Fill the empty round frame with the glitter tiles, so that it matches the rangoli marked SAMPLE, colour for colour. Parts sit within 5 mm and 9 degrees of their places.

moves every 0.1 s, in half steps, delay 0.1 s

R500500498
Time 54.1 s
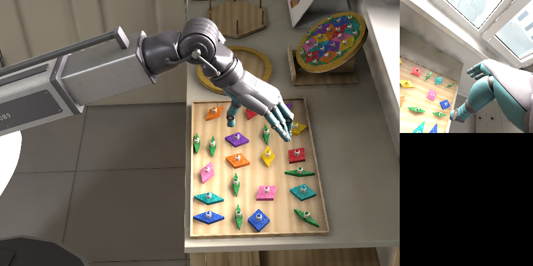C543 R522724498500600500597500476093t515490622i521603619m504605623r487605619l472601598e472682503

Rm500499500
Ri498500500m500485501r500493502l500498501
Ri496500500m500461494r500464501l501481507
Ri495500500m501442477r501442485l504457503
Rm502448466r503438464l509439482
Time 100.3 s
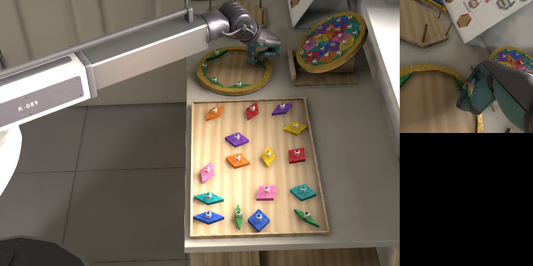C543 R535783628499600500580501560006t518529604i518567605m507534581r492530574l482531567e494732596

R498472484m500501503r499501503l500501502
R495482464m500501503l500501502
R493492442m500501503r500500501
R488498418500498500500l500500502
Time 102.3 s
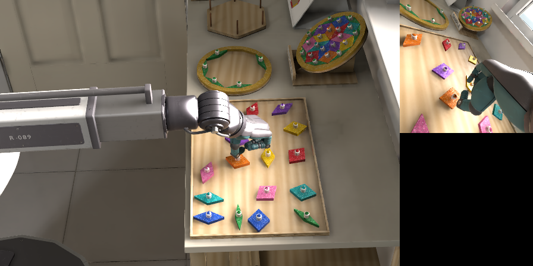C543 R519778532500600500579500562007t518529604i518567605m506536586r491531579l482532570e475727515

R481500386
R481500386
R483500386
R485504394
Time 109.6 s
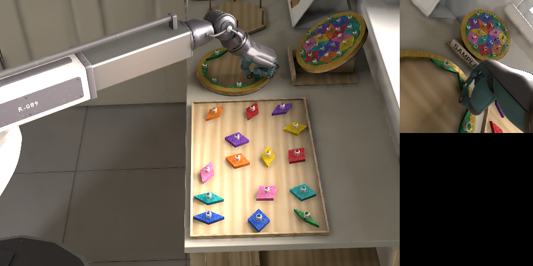C543 R533784610500600500599500513000t518536604i519559604m507533578r492529571l483531562e484732591

Rr500500499l500500501
Rt500498500i500501500r500500499l500500499
Rt500498500i500501500
Rt499494501i499505501m500500501l501500500
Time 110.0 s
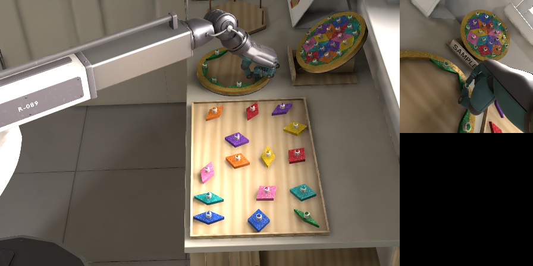C543 R533784610500600500599500513000t518534604i519560604m507533578r492529571l483531563e485732591

R500496498t500494500i499507501m500501503r500501503l500500504
R500484498t500497500m500502507l500500505
R500472498t500499499i499502500m500502507r500501503l500500505
R502470490r500501503l500500504
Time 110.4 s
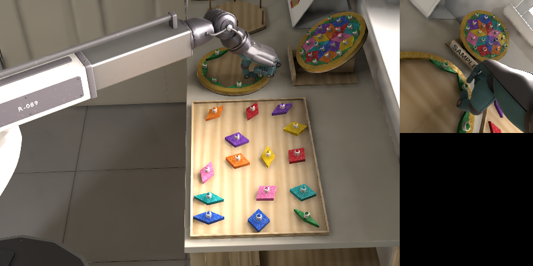C543 R533783610500600500599500513006t518529605i518566605m507534581r492530574l482531565e485731591

R503476478500502500500m500501503r500501503l500501502
R507488456500504500500l500501502
R508496436500506500500l500501502
R512498412500506500500l500501502
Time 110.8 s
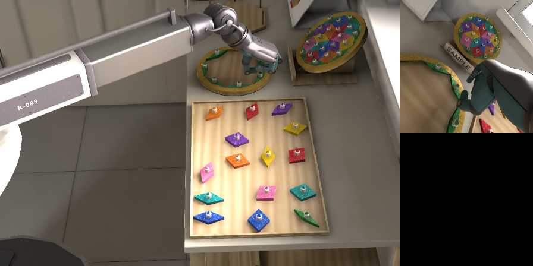C543 R534778606500600500599500512007t517529604i518567605m507536586r492531577l482531568e485727587

R513498398500506500500l500501502
R515500390500506500500
R515500390500506500500
R515500388500506500500
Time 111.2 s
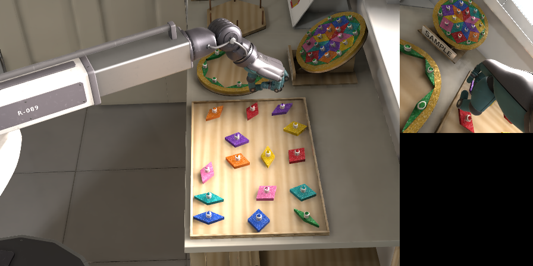C543 R536778586500600500600500507007t517529604i518567605m507536586r492531578l482532570e486727571

R513500390500506500500
R513500390498506500500
R515500388498506500500
R515500388500506500500
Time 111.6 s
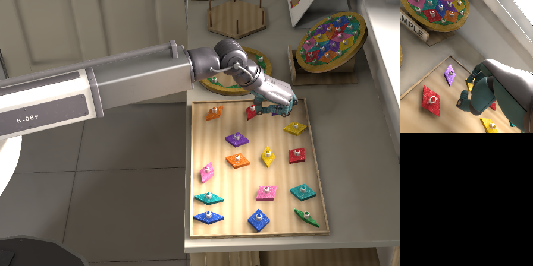C543 R539778563500600500600500503007t517529604i518567605m507536586r492531578l482532570e487727552

R515500390500508500500
R513500390498508500500
R513500390498506500500
R513500390500506500500
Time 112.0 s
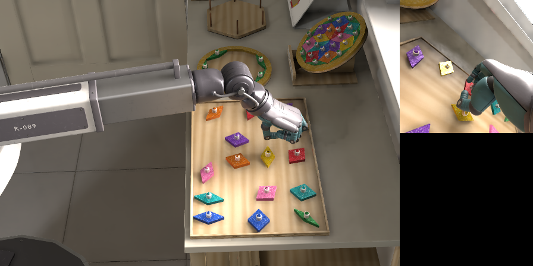C543 R542778540500600500600500498007t517529604i518567605m507536586r492531578l482532570e489727533

R515500390500506500500
R515500390498506500500
R513500390498506500500
R513500388500506500500
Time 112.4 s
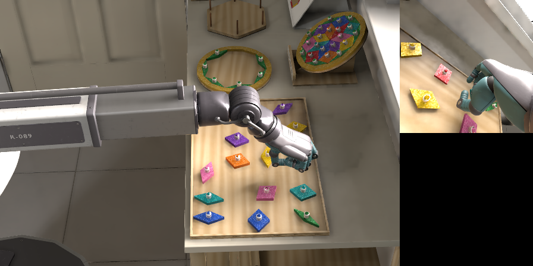C543 R544778517500600500600500494007t517529604i518567605m507536586r492531578l482532570e492727515

R513500392500506500500
R514506404500506500500
R510512420500506500500
R507512442498506500500
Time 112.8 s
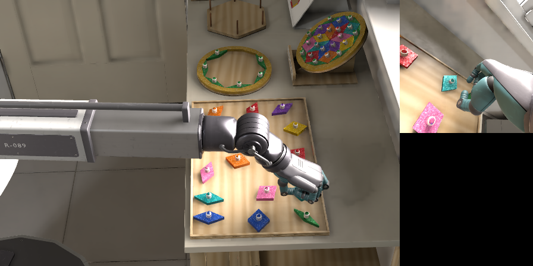C543 R547778495500600501600500490007t517529604i518567605m507536586r492531578l482532570e495728497

R505510462
R502506482
R500502494500502500500
hold
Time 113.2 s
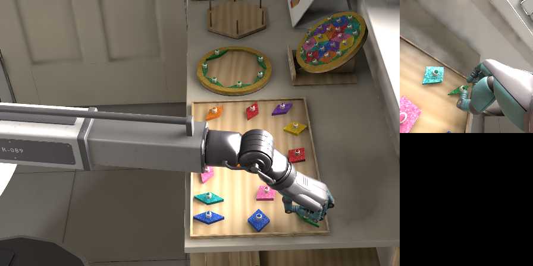C543 R548781486500600500599500488007t517529604i518567605m507536586r492531578l482532570e496730490

hold
R502510498t500502500i500498499
R502520500t500505500i501495499
R500522500
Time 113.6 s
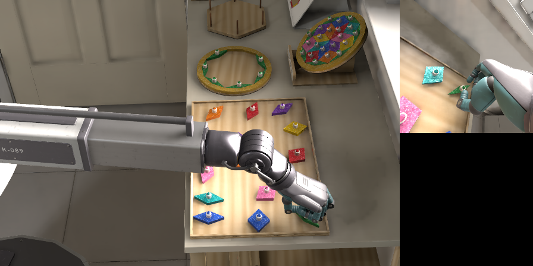C543 R548781486500600500599500487007t517529604i518566605m507536586r492531578l482532570e496730490

R500514500i501495499
R500508498t500502500i500495499
Ri500495499
R500500498t500502500i501496499
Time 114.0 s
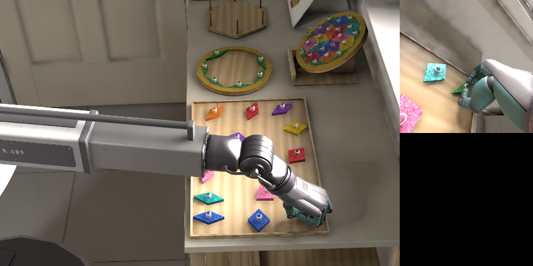C543 R548785486500600500599500487000t517534604i519560604m507536586r492531578l482532570e496733491

Rt500499500i500499500
Rt500501499i500498499m500499497r500499497l501500498
Rm500498496r500499496l501499496
R500498498t501504498i501497498m500498496r500499496
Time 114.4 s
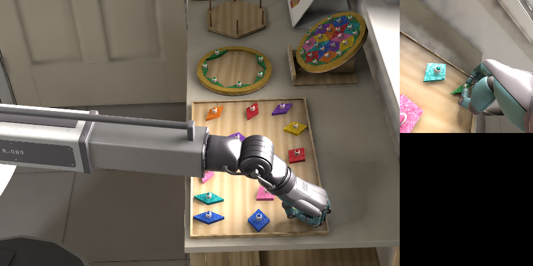C543 R548785486500600500599500487000t517533604i519558604m507536586r492531578l482532570e496733490

R500486498m500498496r500499496l501499496
R500472500t500503499m500499496r500499496l501500497
R498464508500498500500r500499496l501500497
R496466520500496500500m500500497r500499496
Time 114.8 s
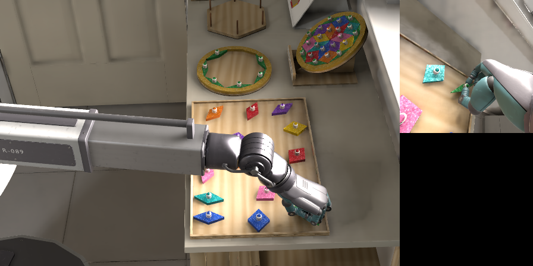C543 R548782486500600500599500487000t518536604i519558604m507533581r492530573l483531565e496731491

R493476542500494500500
R490486566500492500500
R486494588500490500500
R483498604500490500500
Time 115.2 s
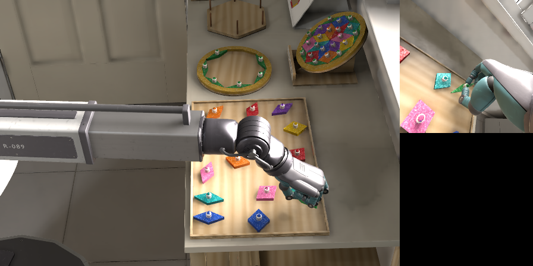C543 R547777495500600500600500491000t518536604i519559604m507533578r492529570l483531562e494726497

R481500613502490500500
R481498613502490500500
R481500611502490500500
R481500611500490500500
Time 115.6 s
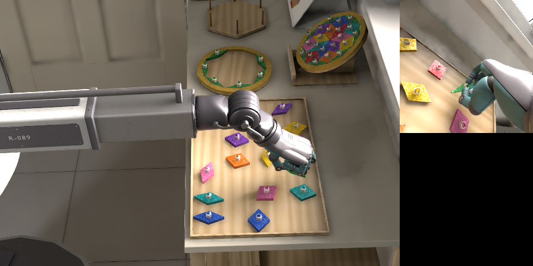C543 R543776518500600500600500498000t518536604i519559604m507533578r492529570l483531562e490726515

R481500613502492502500
R481498613502490502500
R481498611502490500500
R481500611500490500500
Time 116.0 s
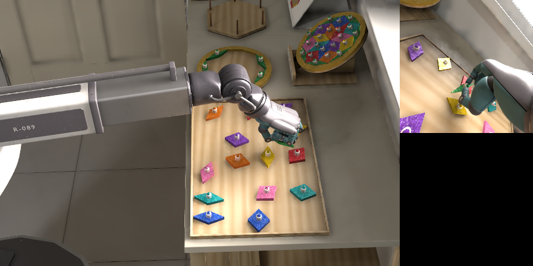C543 R539776542500600500600500505000t518536604i519559604m507533578r492529570l483531562e487726534

R481500613500490500500
R481500613502490500500
R481500613502490500500
R483500610502490500500
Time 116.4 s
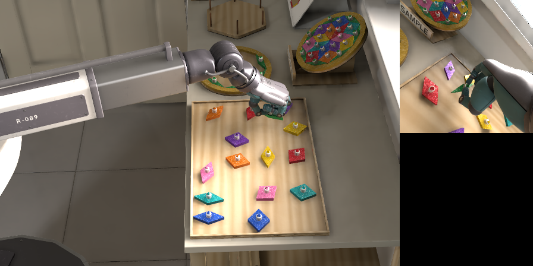C543 R535776566500600499599500512000t518536604i519559604m507533578r492529570l483531562e484726553

R481498611502492500500
R481498611502492500500
R481498613502490500500
R483500610502490500500
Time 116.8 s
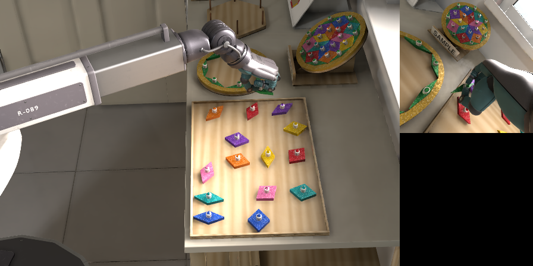C543 R531776590500600500598500518000t518536604i519559604m507533578r492529570l483531562e481726572

R481500611502490502500
R481498611500490502500
R481498611500490500500
R483500608502490500500
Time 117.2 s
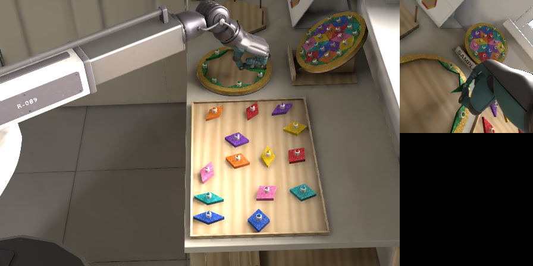C543 R527776614499600499597501525000t518536604i519559604m507533578r492529570l483531562e480726591

R484504598502490500500
R486506580502492500500
R489508556502492500500
R495506534502494500500
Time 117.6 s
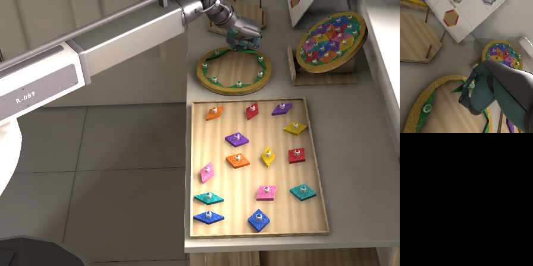C543 R524777635500600499595500531000t518536604i519559604m507533578r492529570l483531562e478726608

R498504516
hold
hold
hold
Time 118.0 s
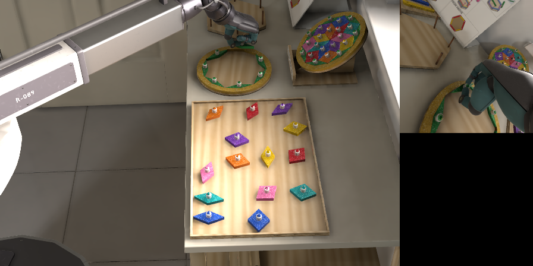C543 R523778640500600500594500534000t518536604i519559604m507533578r492529570l483531562e478727612

R500510496500498500500
R498518496
R498520498500498500500
R500518498
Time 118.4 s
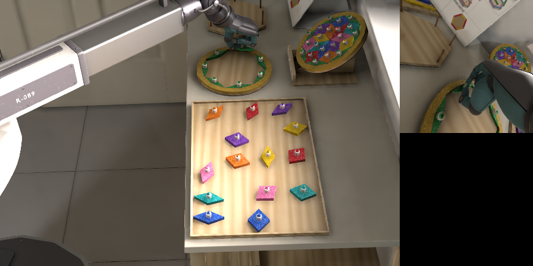C543 R522781640500600500594500535000t518536604i519559604m507533578r492529570l483531562e478729612

R502514498
R502510500
R502506502
R502504502
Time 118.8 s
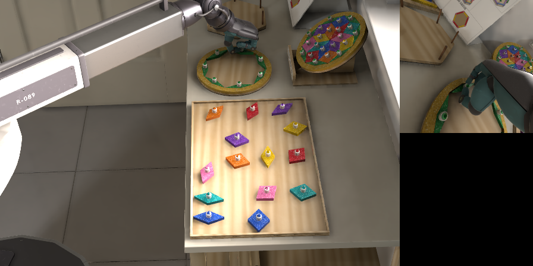C543 R522784640500600500594500535000t518536604i519559604m507533578r492529570l483531562e478732612

hold
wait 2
R500498498t500501499i500498499
Rt500500499i500501500r500500501
Rt500499500r500499500
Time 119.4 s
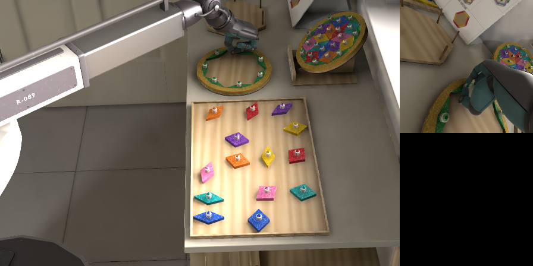C543 R523784640500600500594500535000t518536604i519559604m507533578r492529570l483531562e478732612

R502498498r500500499
Rt500498500i500501500r500500499
Rt500498500
Rt499494500i499505501m500500501r500501500
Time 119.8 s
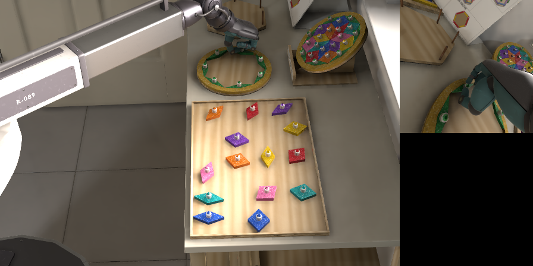C543 R523784640500600500594500535000t518535604i519560604m507533578r492529570l483531562e478732612

R500496498t500494501i499506501m500501504r500501503l500500502
R500484498t500496500m500502506r499502505l499501504
R500472498t500499500m500502507r499501506l499501504
R500470490r499501503l499501504
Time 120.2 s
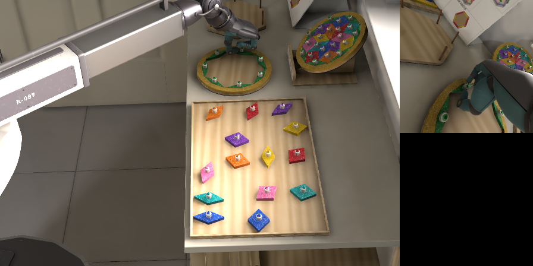C543 R523783640500600500594500535006t517528604i518566605m507534581r492530573l483531564e478731612

R499474478m499501503r500501503l500501505
R499486456
R496494434l500500502
R494500412l500500501
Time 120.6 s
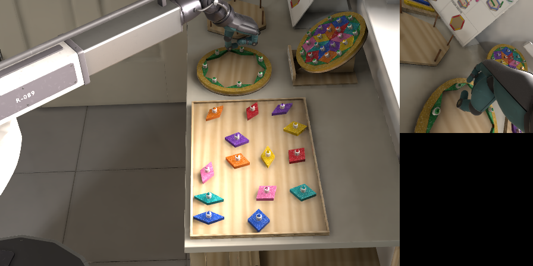C543 R522778636500600500594500535007t517529604i518567605m506536586r492531578l482532570e477727608

R491500396
R491500388
R491500390
R493500390
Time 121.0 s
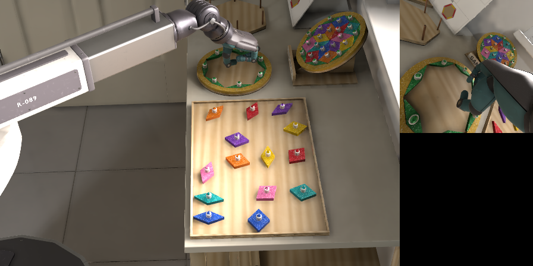C543 R520778616500600500594500535007t517529604i518567605m506536586r492532578l482532570e474727589

R493500388
R491500388
R491500388
R491500390
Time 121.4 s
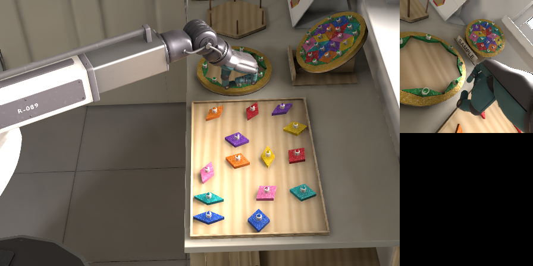C543 R518778593500600501594500535007t517529604i518567605m506536586r492532578l482532570e471727569

R493500390
R493500388
R491500390
R492506402
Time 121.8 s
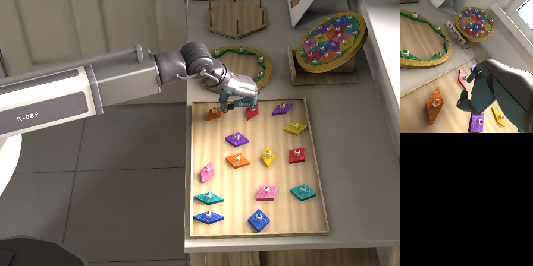C543 R516778570500600501594500535007t517529604i518567605m506536586r492532578l482532570e468727549

R494512418
R497514440
R499510462
R500506480
